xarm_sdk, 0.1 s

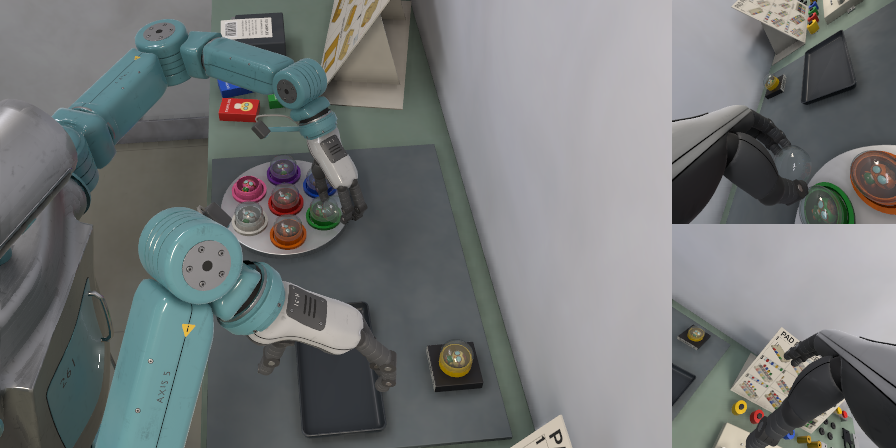R 541 -171 1231, 0 0 -100, 100 0 0, 96, tips 15 -12 123, 21 106 124, 4 106 125. L 520 319 943, 1 0 -100, -69 72 -1, 45, tips 15 -16 124, 21 -76 125, 4 -76 125. Base. Camera 581 -563 1896, -5 66 -75, 100 6 0
right.set_servo_cartesian([541.2, -171.1, 1230.6, 180.0, -0.2, 90.0])
right.set_gripper_position(850)
right.move_thumb(15.0, -12.0, 123.1)
right.move_index(21.2, 105.6, 124.3)
right.move_middle(4.0, 106.3, 125.3)
left.set_servo_cartesian([520.4, 318.9, 942.9, -179.5, 0.3, -136.2])
left.set_gripper_position(399)
left.move_thumb(14.8, -16.3, 124.2)
left.move_index(21.1, -76.2, 125.1)
left.move_middle(4.2, -76.4, 125.2)
base.move(0.0, 0.0, 0.0)

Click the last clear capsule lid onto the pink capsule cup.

right.set_servo_cartesian([541.2, -171.1, 1230.6, 179.9, -0.2, 90.0])
left.set_servo_cartesian([471.3, 345.7, 950.1, -179.9, 0.0, -137.1])
left.set_gripper_position(270)
left.move_thumb(15.1, -22.4, 123.6)
left.move_index(20.9, -72.0, 124.5)
left.move_middle(4.3, -74.7, 124.8)
base.move(0.0, 0.2, 0.0)
